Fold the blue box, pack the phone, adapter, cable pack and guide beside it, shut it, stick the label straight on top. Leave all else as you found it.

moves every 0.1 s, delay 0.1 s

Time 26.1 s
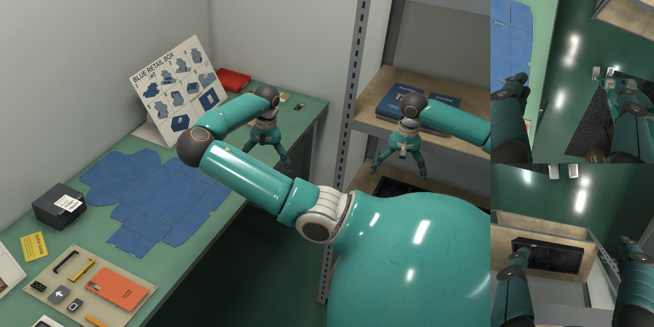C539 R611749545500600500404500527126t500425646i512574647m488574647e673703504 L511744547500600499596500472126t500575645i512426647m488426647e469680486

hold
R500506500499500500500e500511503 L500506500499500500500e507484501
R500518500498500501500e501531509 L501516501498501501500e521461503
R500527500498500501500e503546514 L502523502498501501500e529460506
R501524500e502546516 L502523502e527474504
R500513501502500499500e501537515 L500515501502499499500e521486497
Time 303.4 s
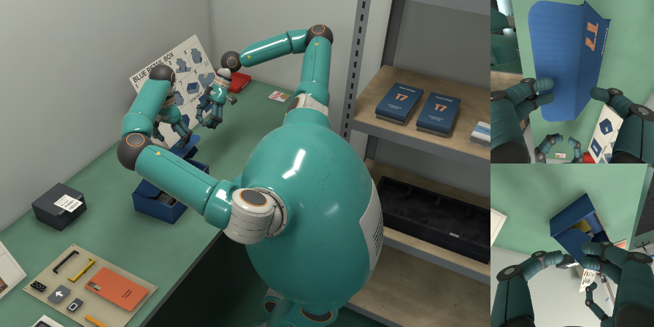C539 R460751611456579458553485417025t500479629i512520631m488520631e559690644 L439745573501600499411501545049t500534631i512467632m488467632e430694500

L508515497505500510500
L507514496505500510500
L506516497505500509500i500499500
L504518498504500508500
L503519499504500507500
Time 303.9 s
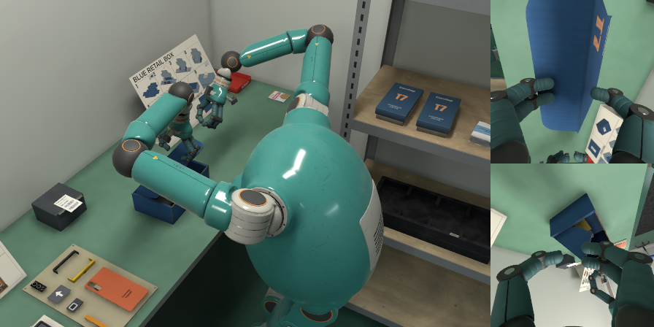C539 R460751611456579458553485417025t500479629i512520631m488520631e559690644 L443754571484598508412482544050t500534631i512467632m488467632e427696496

R500500500 L501520499503500505500
L499519500502500503500m500500501
L497519501499500500500
L496519502498500497500i500500501
L496518502499500499500m500501501
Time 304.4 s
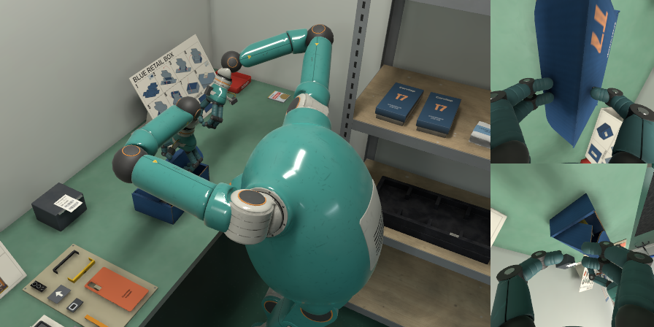C539 R460751611456579458553485417025t500479629i512520631m488520631e559690644 L443764571480597510413477544050t500534631i512466632m488466632e427701496

L497517501501500502500
L499516500503500505500
L501514499504500507500m500502500
L502514499504500508500i500502500m500503500
L502514499504500508500
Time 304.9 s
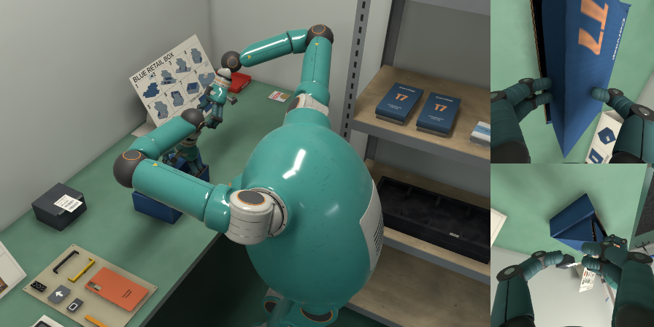C539 R460751610456579458553485417025t500479629i512520631m488520631e559689644 L443772571473595514415469543052t500534631i512465632m488465633e426705496

L502514499503500507500m500503499
L503513498502500504500i500503500m500504499
L507508496496500493500
L511504494490500481500t500498501i500504499
L512504494490500480500t500496500m500504499
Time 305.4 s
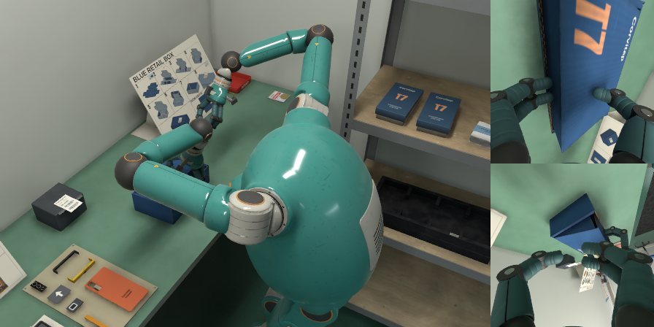C539 R460751611456579458553485417025t500479629i512520631m488520631e559690644 L446777569472595514415469543053t500537631i512467633m488467632e427708497

L512508494492500485500t500496500i500500499m500500499
L512511494494500490500t500496500i500499500m500499500
L510512496497500494500m500498500
L505511497499500497500
L502509499t500499500
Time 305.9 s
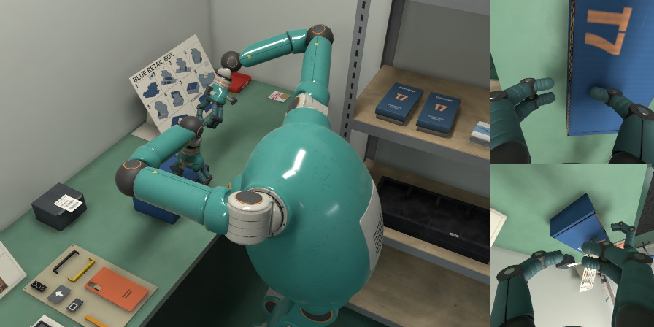C539 R460751611456579458553485417025t500479629i512520631m488520631e559689644 L452782566493600504411492545048t500533631i512468632m488468632e426713497

hold
L501504499
L501503499499500499500t500500501
Lt500500501
hold
L501501499t500500502
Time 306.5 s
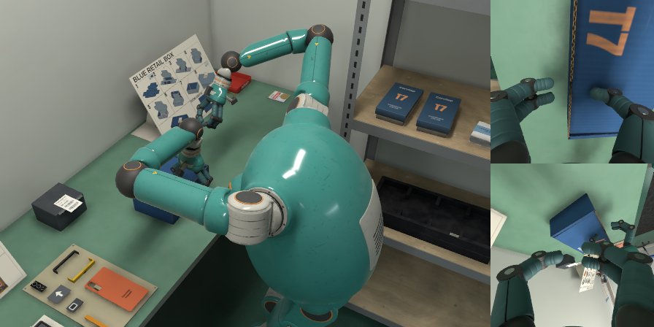C539 R460751611456579458553485417025t500479629i512520631m488520631e559690644 L452782566493600504411492545048t500533630i512468632m488467632e426714497

L500487498
L497472496500500500500t500500502
L484464491502500503500t500501500
L471467485504501507500t500497498i500504499m500504499
L460475480505501510500t500489498i500511499m500512499
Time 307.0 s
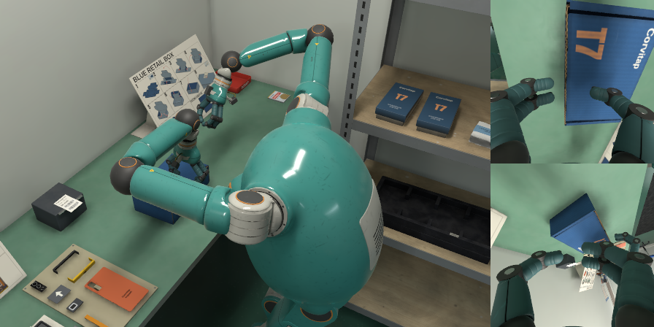C539 R460751611456579458553485417025t500479629i512520631m488520631e559689644 L448771563490599506411489545049t500534632i512468632m488467632e425708493

L454485478506501511500e488484462
L452490477506501511500t500493499i500506499m500506499
L452490477506501512500t500496499i500505499m500505499
L453491478506501512500m500502500
L452493479506501512500t500499500m500502500
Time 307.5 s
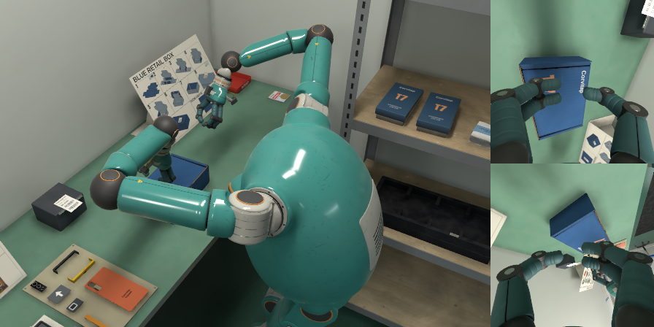C539 R460751611456579458553485417025t500479629i512520631m488520631e559689644 L422763551469594517417465544027t500523629i512478631m488478630e419700472

L450499480506501511500t500503500i500501500
L450505482505501510500t500499499i500503499m500503499
L450509485505501509500t500499500i500501500m500501500e500507473
L449511487505501509500t500496499i500502499m500502499e501508477
L449513487505500510500t500499501i500499501m500499501e501512479
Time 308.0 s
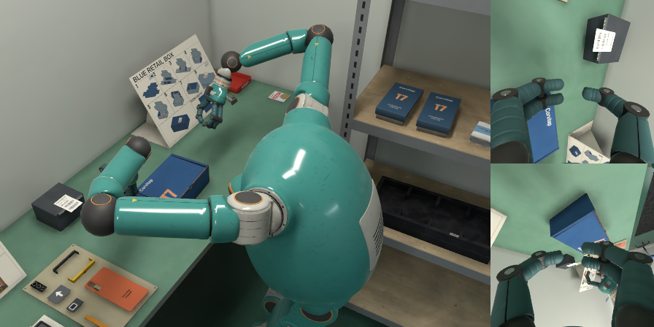C539 R460751611456579458553485417025t500479629i512520631m488520631e559689644 L394764542453584527427446541024t500522629i512481630m488481630e417702454

L451513487505500509500e501514482
L460511489504501507500e501512486
L472507492503501506500e501508491
L486504496
L496501499
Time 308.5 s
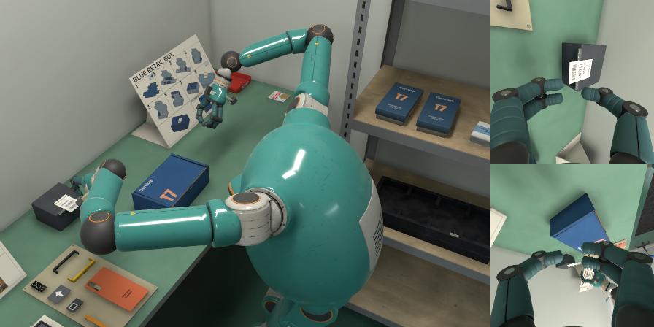C539 R460751611456579458553485417025t500479629i512520631m488520631e559689644 L373770536442575533435434538024t500521630i512480631m488480631e418708445

hold
hold
L498512502503500504500
L496523504505500509500
L494529505506501511500
L492526507507501512500
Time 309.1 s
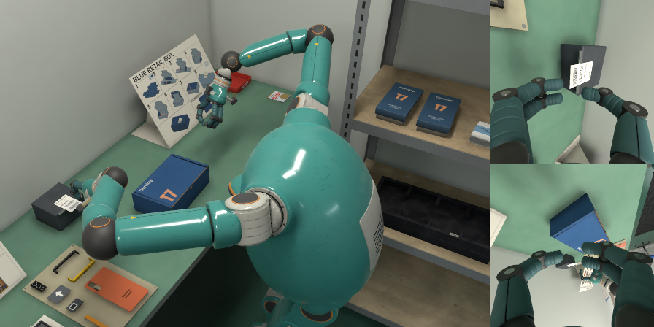C539 R460751611456579458553485417025t500479629i512520631m488520631e559690644 L371775537438570536440428535024t500521630i512480631m488480631e418713445

L489520509505500508500
L485512511503500504500t500496500i500505500m500505500e500511511
L483505510t500495500
L485502509i500505500m500505500
L490500506t500496500i500506500m500505500
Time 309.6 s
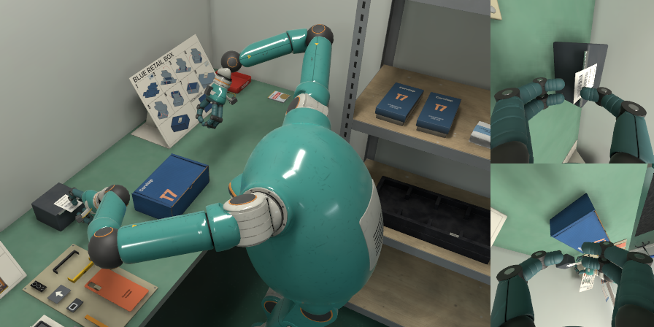C539 R460751611456579458553485417025t500479629i512520631m488520631e559689644 L364784542430558541450419530018t500519630i512483631m488483631e418724449

L494499504t500497500i500505500m500505500
Lt500497500i500505500m500505500
Lt500496500i500506500m500505500
Lt500496500i500506500m500505500
Lt500496500i500506500m500505500
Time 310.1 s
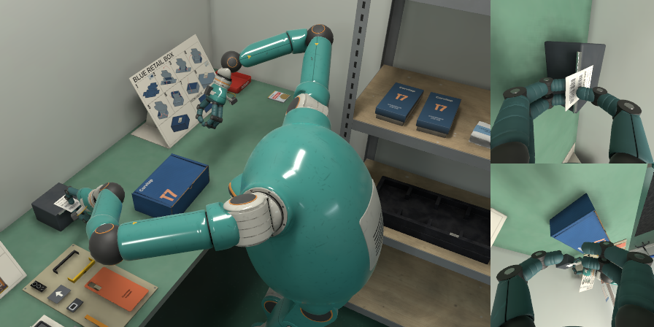C539 R460751611456579458553485417025t500479629i512520631m488520631e559689644 L361783544430558541450419530007t500514630i512490631m488490631e418724451

Lt500500499i500501499m500501499
Lt500498497i500501498m500502498
L501499499t500497497i500501498
L502494499t500494497i500504498m500504498
L504489498
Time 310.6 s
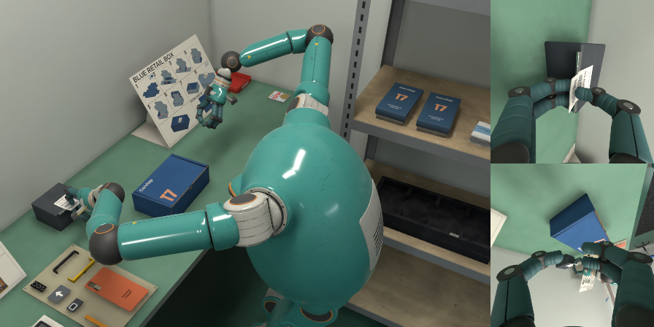C539 R460751611456579458553485417025t500479629i512520631m488520631e559690644 L361783544430558541450419530001t500512629i512494630m488494630e418724451

L505484496i500504498
L509478494t500496498i500504498m500503499
L513474494i500504498m500504499e499480490
L519472500498500497500t500495498i500505498
L525472507497499495500t500494497m500505498
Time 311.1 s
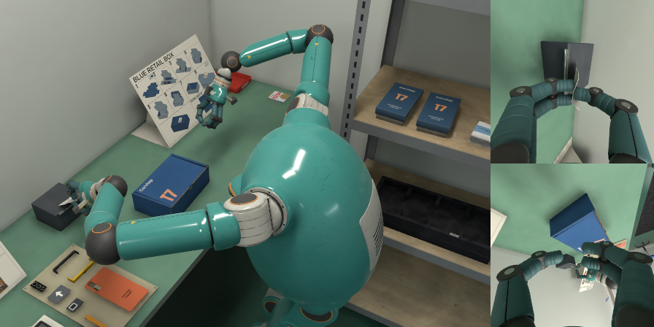C539 R460751611456579458553485417025t500479629i512520631m488520631e559689644 L365773541430558541450419530000t500509628i512496630m488495629e418717447

L533475514497498495500i500506497m500505497
L540483518497498494500t500493496m500506497
L543490521497499494500i500507496m500506496e499491526
L544496523497499495500t500492495m500507496e499494530
L545500523498498496500i500508496e500498533
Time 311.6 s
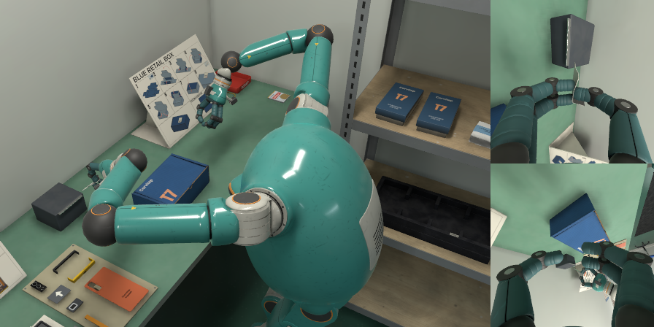C539 R460751611456579458553485417025t500479629i512520631m488520631e559689644 L384762549436567537441426533000t500509629i512496630m488496630e417709454

L545503523498498496500e501501535
L545501523498499496500
L545503523498499496500
L544503523498499496500
L544503523498499496500
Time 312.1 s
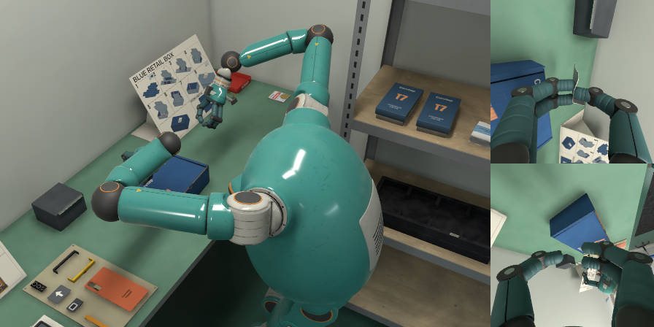C539 R460751611456579458553485417025t500479629i512520631m488520631e559689644 L409763561440573532435432534000t500509629i512496630m488496630e418709474

L545502523498499496500
L544502522498499497500e515500539
L535503518498500497500
L524502513
L513501506
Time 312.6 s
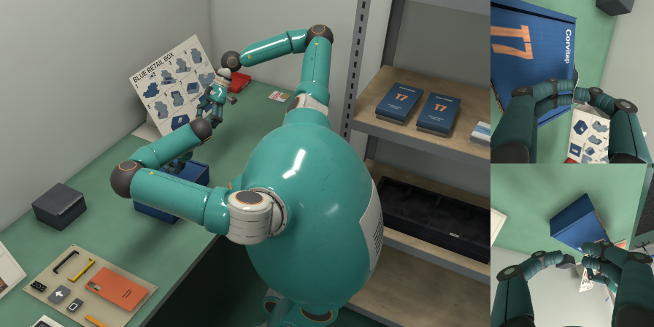C539 R460751611456579458553485417025t500479629i512520631m488520631e559689644 L433764573444578528430437535000t500509629i512496630m488496630e425711494

hold
L500500500
hold
hold
L500510498
